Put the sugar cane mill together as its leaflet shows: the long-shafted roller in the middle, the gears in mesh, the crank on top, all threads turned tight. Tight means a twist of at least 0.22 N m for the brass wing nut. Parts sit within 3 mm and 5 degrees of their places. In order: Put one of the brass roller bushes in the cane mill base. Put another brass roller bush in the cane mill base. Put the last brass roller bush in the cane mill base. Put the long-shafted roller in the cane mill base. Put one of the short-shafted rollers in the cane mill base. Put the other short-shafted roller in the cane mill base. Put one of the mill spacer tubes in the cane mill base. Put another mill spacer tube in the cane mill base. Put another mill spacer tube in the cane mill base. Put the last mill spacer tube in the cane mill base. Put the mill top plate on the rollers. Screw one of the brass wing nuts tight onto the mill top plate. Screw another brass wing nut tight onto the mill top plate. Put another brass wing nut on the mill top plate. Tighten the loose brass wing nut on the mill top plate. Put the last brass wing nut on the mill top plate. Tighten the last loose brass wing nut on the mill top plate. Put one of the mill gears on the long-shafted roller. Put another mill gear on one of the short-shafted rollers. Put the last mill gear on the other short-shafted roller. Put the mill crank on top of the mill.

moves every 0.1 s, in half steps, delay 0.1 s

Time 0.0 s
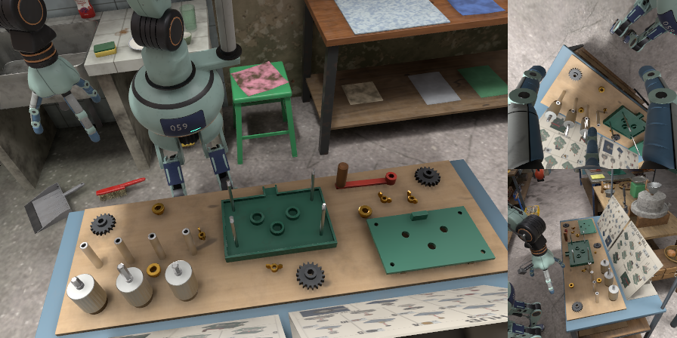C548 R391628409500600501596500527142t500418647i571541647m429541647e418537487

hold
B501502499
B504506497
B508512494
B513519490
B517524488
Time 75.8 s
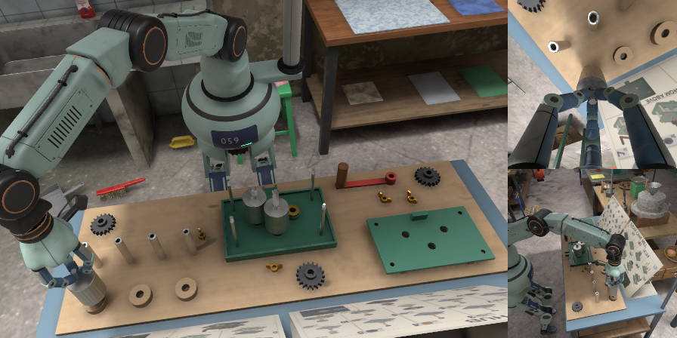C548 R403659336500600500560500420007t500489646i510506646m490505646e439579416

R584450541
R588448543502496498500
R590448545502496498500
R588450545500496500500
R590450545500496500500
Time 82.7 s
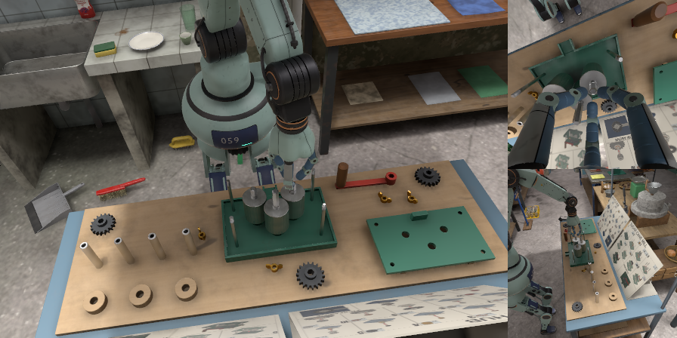C548 R508655385499600500574500433019t500483646i515509646m485509647e479544452

R472464490
R441466483
R411474473500502500500t500496500i504502500m496502500
R394494466
R382512463500502500500m497502500
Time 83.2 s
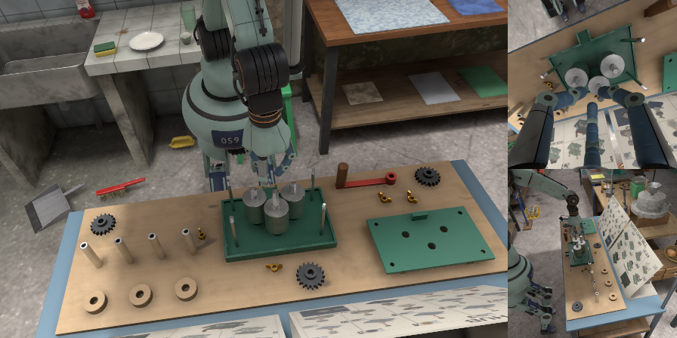C548 R490648380500600500573500432025t500479646i518510646m482510647e473542454

R380522463500502500500
R380524461500502502500
R380526461500502502500
R380526461500504502500
R382528463
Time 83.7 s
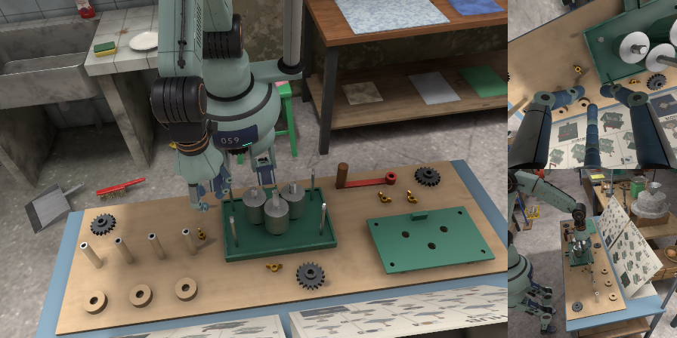C548 R457654370501600501572500430028t500478646i519511647m481511647e464547444

R386532466498502502500
R396538468
R411540471
R441534481500502502500
R465524488
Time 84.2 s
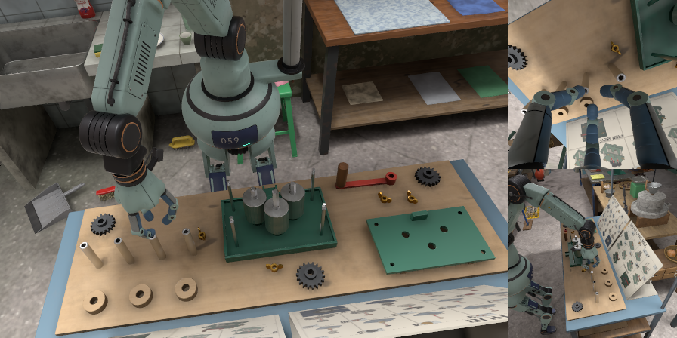C548 R432664362501600500571499429028t500478646i519511647m481511647e454555433

R484512495
hold
R502502500
hold
hold
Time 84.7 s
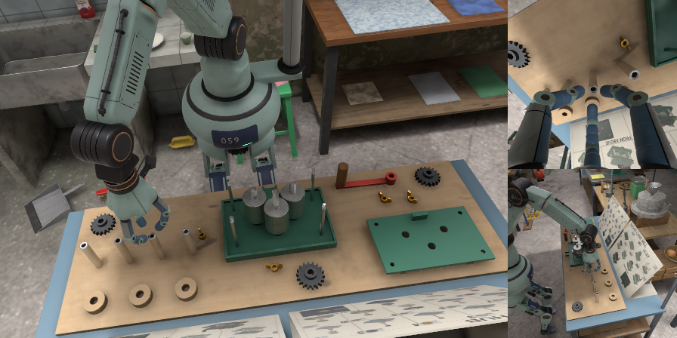C548 R430665361500600500570500429028t500478646i519511647m481511647e453557432

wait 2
R502518500
R502534500
R502538500
R500534500
R500520502
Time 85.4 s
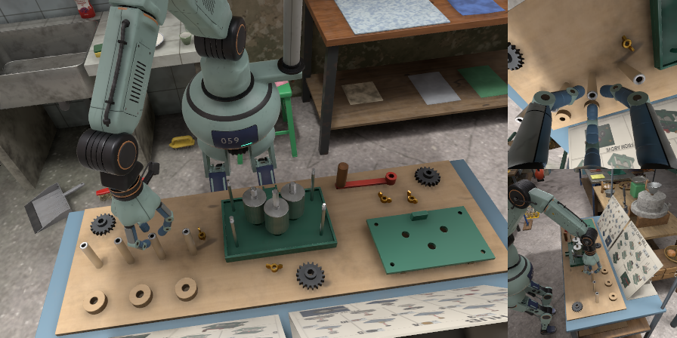C548 R430672361500600500570500429028t500478646i519511647m481511647e452559429

R500506502
hold
Rt500505500i495497500m505497500
Ri496498500m504498500
Rt500503499i494497498m506497498
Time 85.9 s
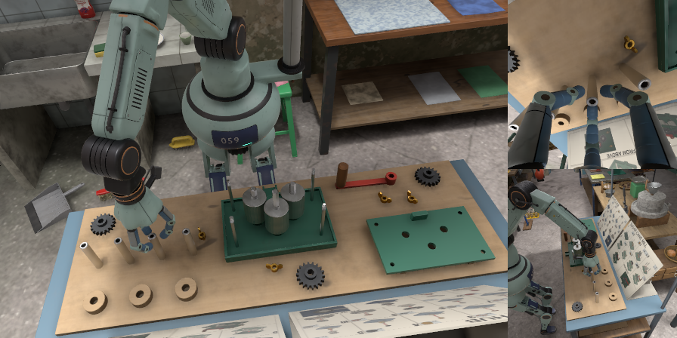C548 R430674362500600500570500429024t500481646i518510647m483510647e452559429

Rt500503501i496498500m504498500
Rt500504500i496498500m504498500
Rt500503501m503498501
Rt500501500i499500500m501499500
Rt500503498i495497497m505497497
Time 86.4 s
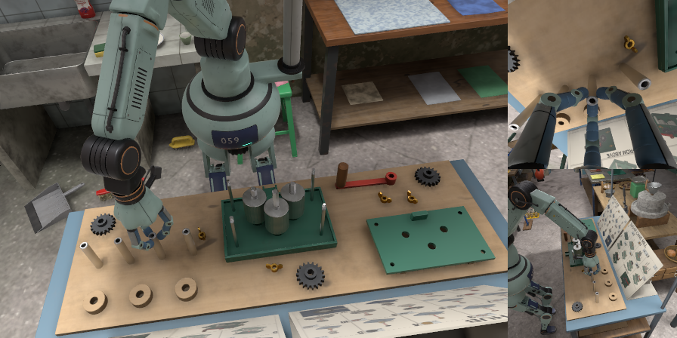C548 R430674362500600500570500429015t500484647i513508647m487508647e452559429

Rt500507496i491495495m509494494
Rt500509496i489494494m511493493
Rt500508496
Ri490495495
hold
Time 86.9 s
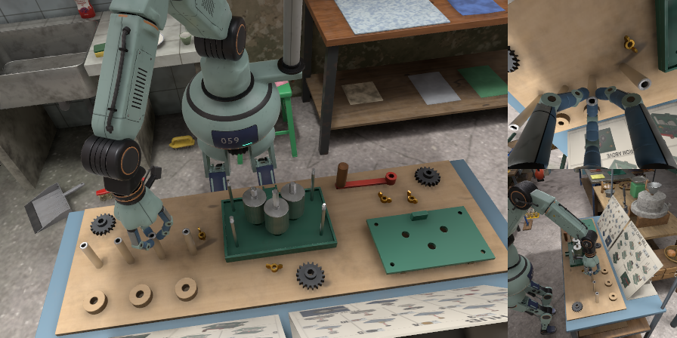C548 R430674362500600500570500429012t500486646i512507646m488507646e452559429

hold
R500480500m510494494
R502462500
R506450500
R514444501
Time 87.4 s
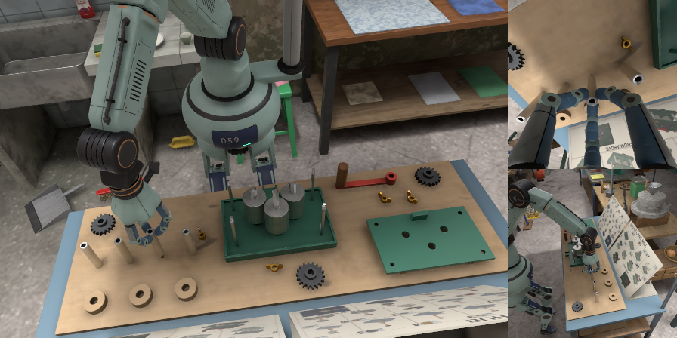C548 R431667362500600500570500429012t500486646i512507646m488507646e453557432

R528426502
R544412504
R562408505
R578414506500502500500
R596432509
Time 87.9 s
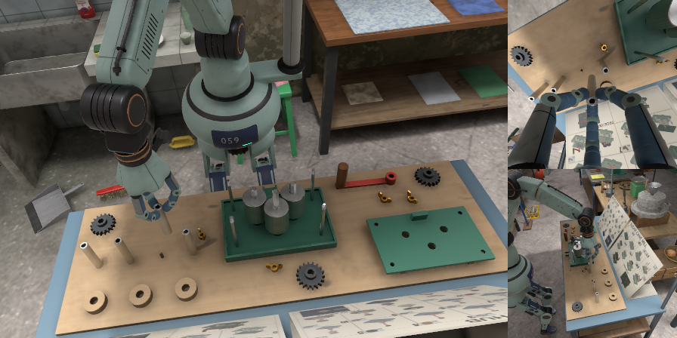C548 R445644363500600499570500429012t500486646i512507646m488507646e461548442

R608452510502502498500
R614470510502502498500
R618482509500502498500
R624486511500502498500
R624488511500502498500
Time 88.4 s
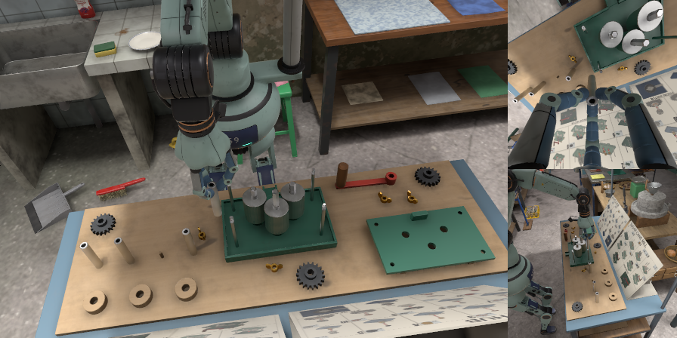C548 R476636365500600500569500427012t500486646i512507646m488507646e470545448

R624488509500502498500
R622488509500504498500
R620492509
R620498511
R606510508500502498500
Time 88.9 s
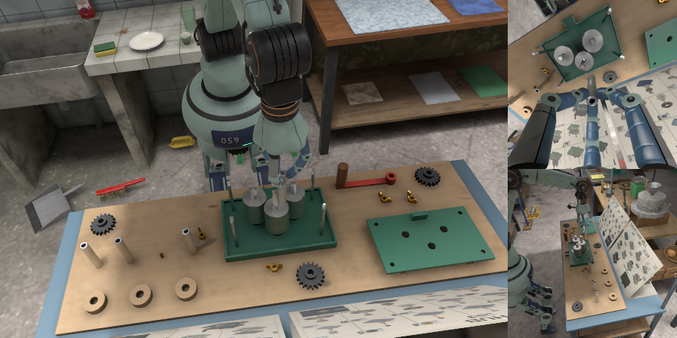C548 R509633368499600500567500426012t500486646i512507646m488507646e480546447

R590518507
R562520505
R534516502
R514510501
R504504500
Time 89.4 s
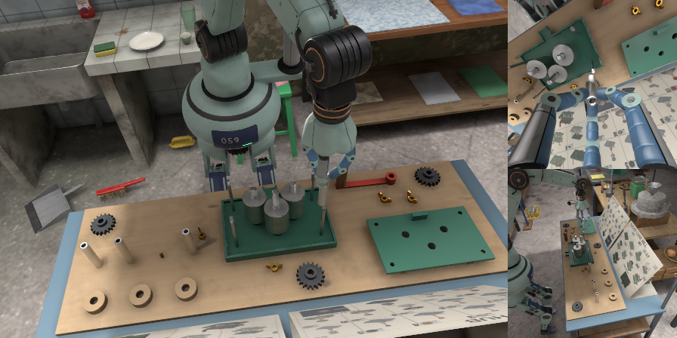C548 R524637369500600500566500425012t500486646i512507646m488507646e486549444

hold
Rt500507497i489496494
hold
hold
hold
hold
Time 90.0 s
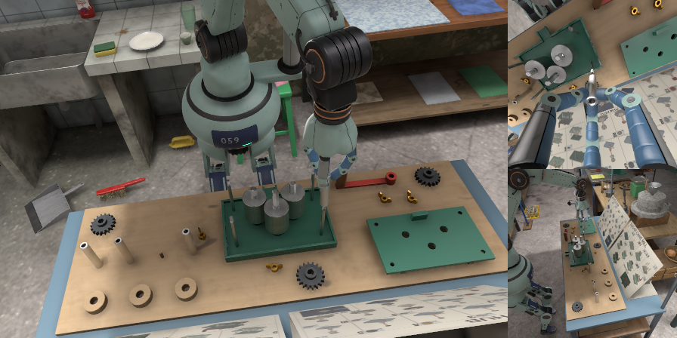C548 R524638369500600500566499425012t500485646i511507645m487507646e486549444

hold
hold
Ri491496495m512495494
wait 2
R500502502
R502506504502500500500
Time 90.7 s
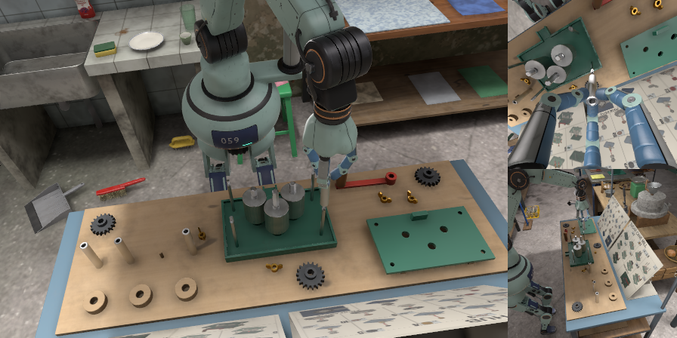C548 R524638369500600500566500425012t500486646i512507646m488508646e486549444

R504508506502500502500
R504508506
R504508504500500502500
R502506504
R502508504502502502500
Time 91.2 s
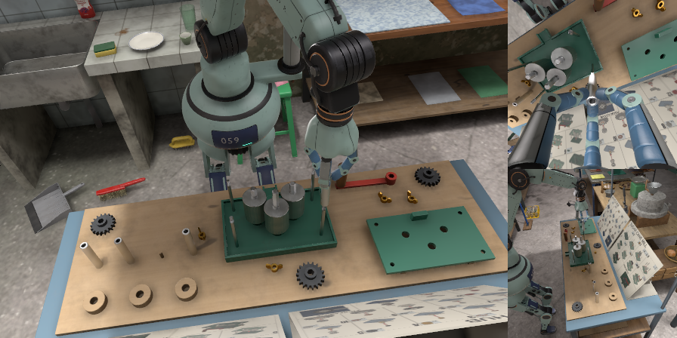C548 R525640371499600500566501425012t500486646i512507646m488508646e487550444

R500508502
R500510500500500500500
R500510500
R500508500
hold
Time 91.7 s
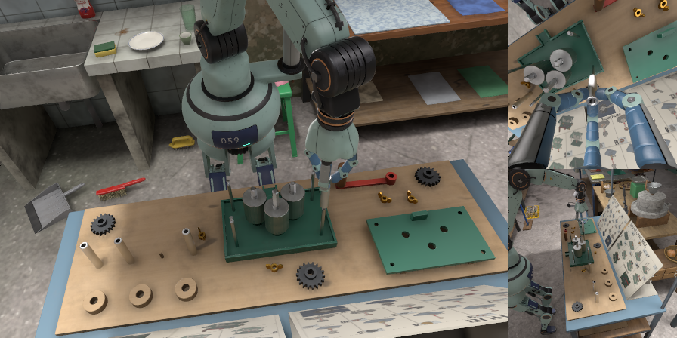C548 R525642371498600501566502425012t500486646i512507646m488508646e487550443

hold
hold
R500516500
R500538500
R500558500
R500570500
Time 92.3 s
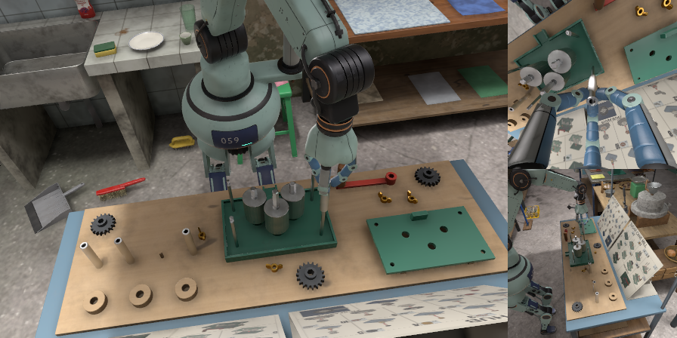C548 R525648371498600501566502425012t500486646i512507646m488508646e488552441

R500576500
R500576500
R500562500m511493494
R500550500
R500530500
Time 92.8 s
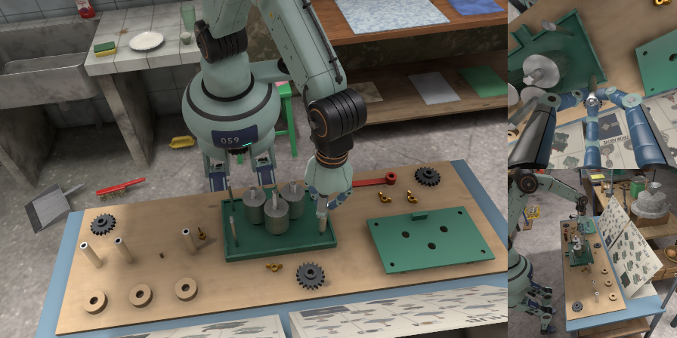C548 R525667371498600501566502425012t500486646i512507646m488508646e491557435

R500518500
R500508500
hold
hold
Rt500503499i495498498m506497497
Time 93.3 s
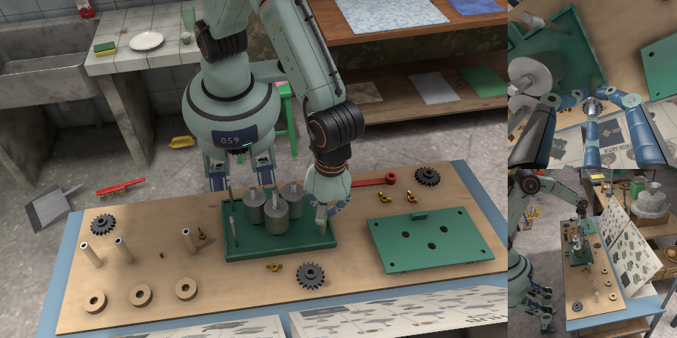C548 R525670371498600501566502425013t500485646i512508646m487508646e492558434

R500500500t500500499i499500500m501500500
R500498500t500498500i502501500m498501500
R500498500t500496500i503502500m497502500
R500498500
R500498500i502501500m498501500
R500496500t500498500i502501500m498501500
R500494500
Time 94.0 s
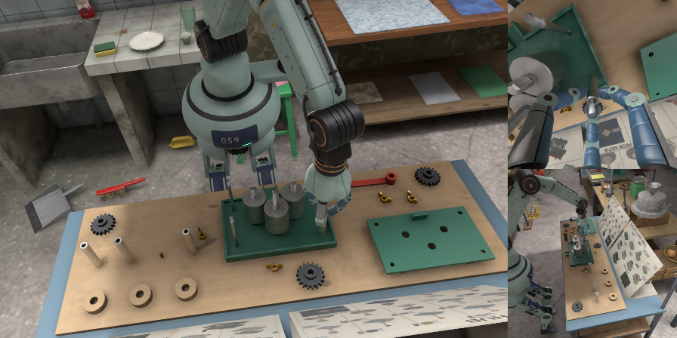C548 R525670371498600501566502425021t500481646i515509646m484510646e492558434

R500478500i502501500
R500462500i502500501m499500500
R496454500
R490456499i501500501
R486466497
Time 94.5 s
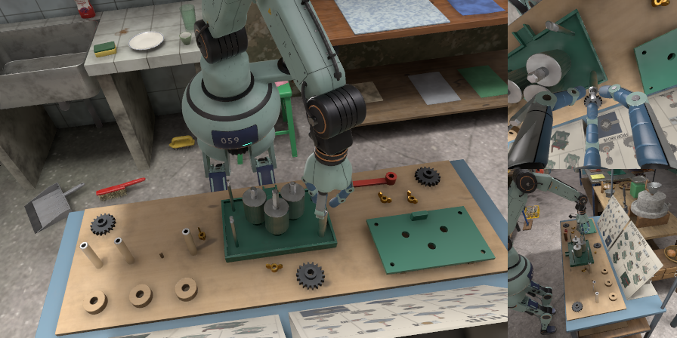C548 R524660371498600501566502425024t500480646i518510647m483510646e489554438

R484478497
R470472496
R448462495500502500500
R422456494
R402456491500502500500t500498501i501501500m498501501
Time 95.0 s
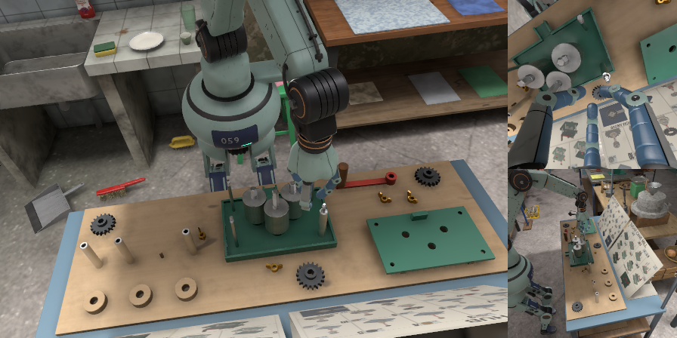C548 R512651370499600501565501424024t500480646i518510647m483510646e483550442

R410472491500502500500
R426486492500502500500t500498500m498501500
R452496495
R470500496
R462504496
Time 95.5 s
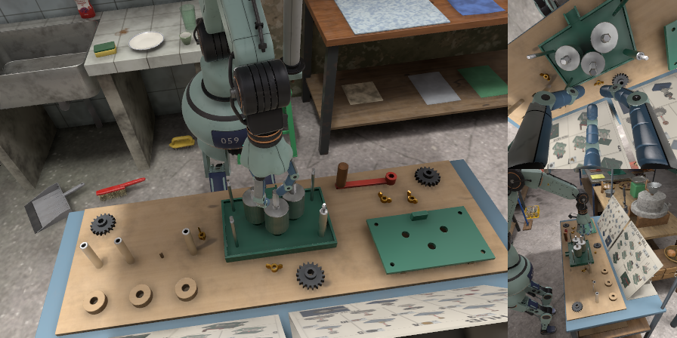C548 R495647368500600501564501423028t500478646i519511647m481511646e476547444

R442506493500502500500
R414514491
R395526488500502500500
R387540488500504500500
R387550488
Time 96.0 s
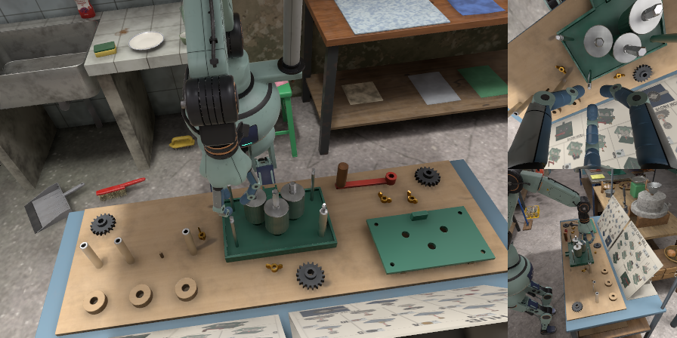C548 R471653365501600501563500422028t500478646i519511647m481511646e469548442

R396554490498502502500
R410552491498502502500
R432542492
R458526494
R480512497498502500500
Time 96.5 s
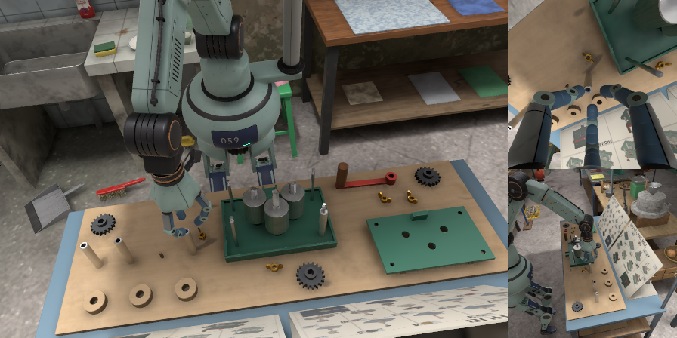C548 R449665363501600500562500421028t500478646i519511647m481511646e461553435

hold
hold
hold
hold
R500518502
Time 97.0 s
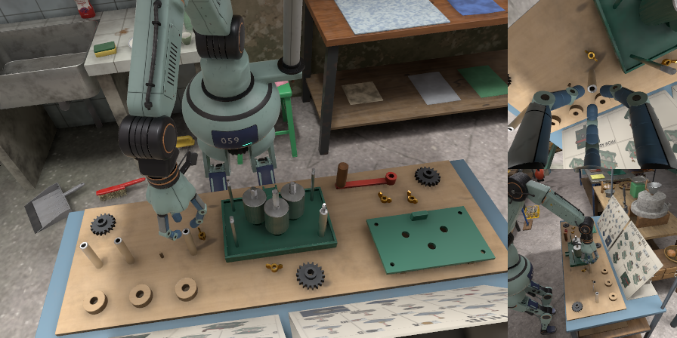C548 R449665363501600500561499421028t500478646i519511647m481511646e461553435

R500536502
R500542502
R500534500
R502520502
hold
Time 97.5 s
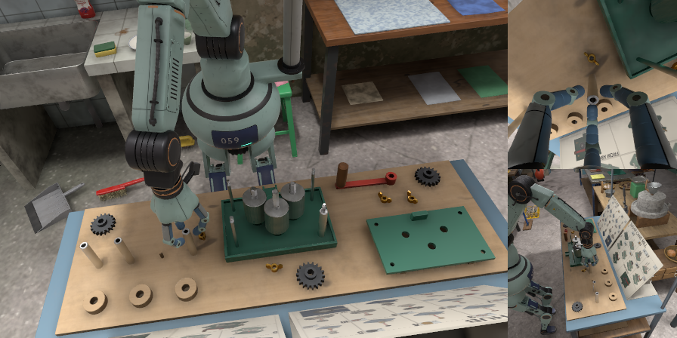C548 R449674364501600500561499421028t500478646i519511647m481511646e460556431

R500500500
Rt500505500i494497500m505497500
Rt500511500i490494500m510494500
Rt500505500i497498499m504498500
Rt500504499i494496497m506497498
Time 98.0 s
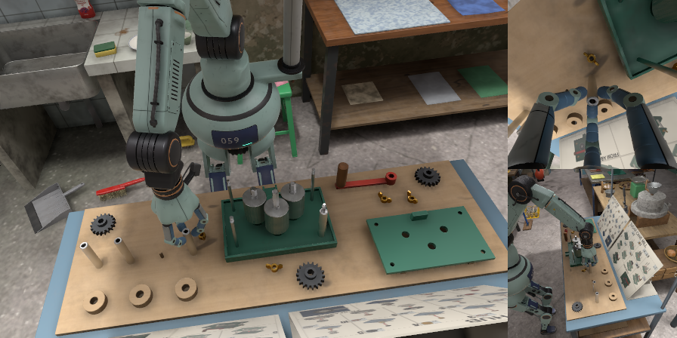C548 R449674364501600500561499421015t500485647i513508647m486508647e460556431

Rt500506496i490494494m509495494
Rt500508496i488493494m511494494
Ri490495495
hold
hold
R500480500
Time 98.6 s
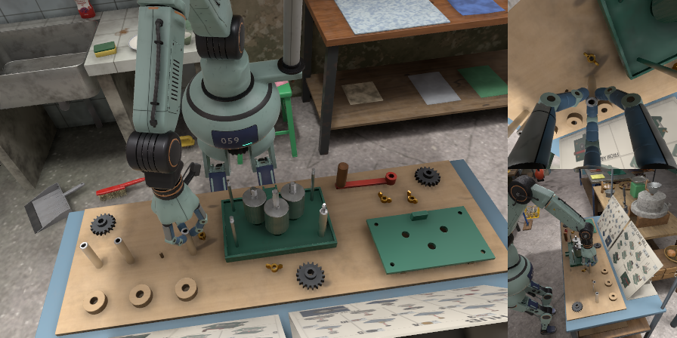C548 R449674364501600500561499421012t500485646i512507646m487507646e460556431

R502462500
R506456500
R510464501
R512472499
R516478499502502500500
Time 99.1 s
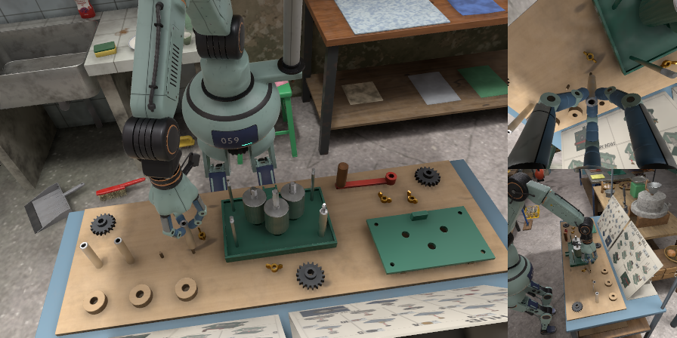C548 R450665364501600499561499421012t500485646i512507646m487507646e461553435

R526464499
R536446498500502500500
R540438498500502500500
R536442500500502500500
R526460499t500508497i491495496m509494495
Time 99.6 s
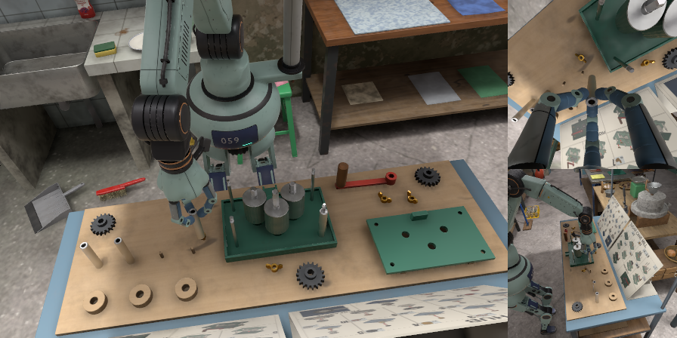C548 R459652363500600500560500420012t500485646i512507646m487507646e465548441

R516476499
R518474499502502500500
R526462497
R540452498500502498500
R550452499500504498500
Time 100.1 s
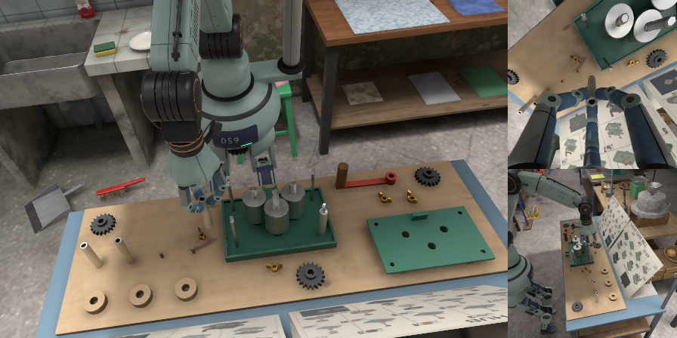C548 R465643363500600500558500419012t500486646i512507646m487507646e467547444

R544472498500504500500
R532494498
R516502499
hold
hold
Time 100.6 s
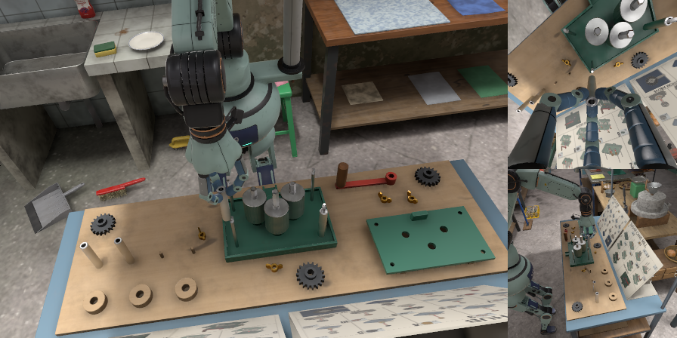C548 R474638362500600500557500418012t500486646i512507646m487507646e470546445

R500500500
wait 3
R500502502
R502504504
R504506506502500498500
R506506508
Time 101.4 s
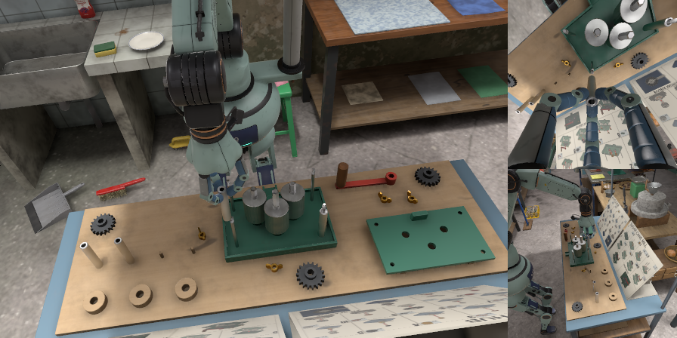C548 R474639363501600500557500418012t500486646i512507646m487507646e470546445

R506506508
R504506506502500500500
R502508504
R502510502
R502510502
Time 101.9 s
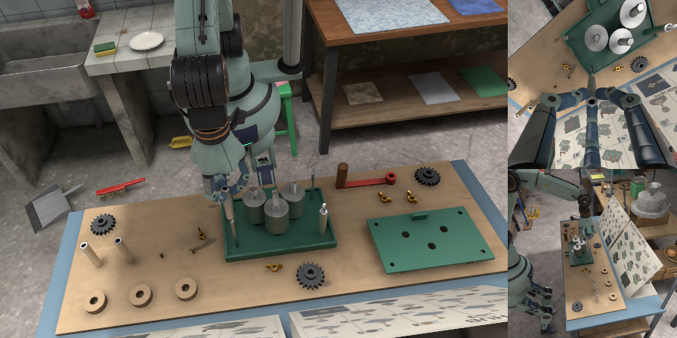C548 R475641365501600502557501418012t500486646i512507646m487507646e470546445

R500510500
R500508500
hold
hold
hold
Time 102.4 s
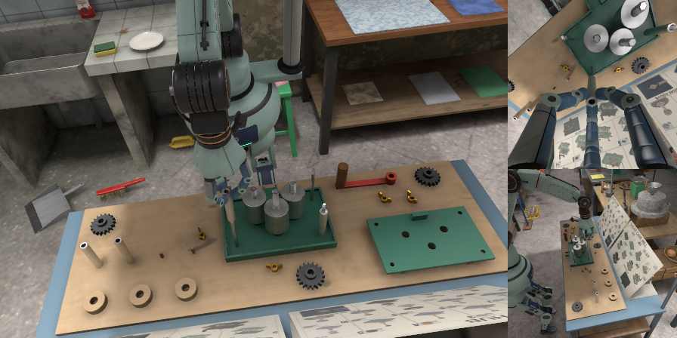C548 R476642365501600502557501418012t500486646i512507646m487507646e470547445

R500518500
R500538500
R500558500
R500570500
R500576500t500508496m509494496
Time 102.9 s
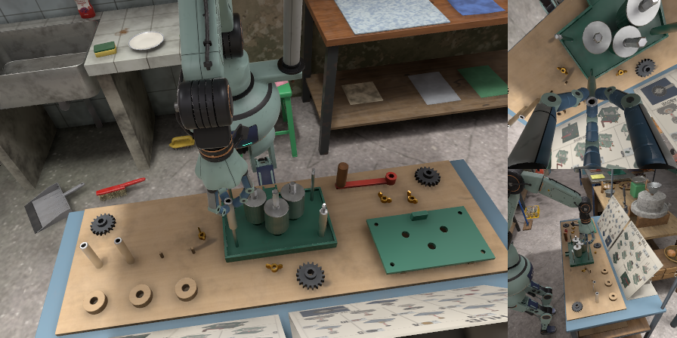C548 R476654365501600502557501418012t500486646i512507646m487507646e470549440

R500574498
R500564500
R500548500
R500532502
R500518500
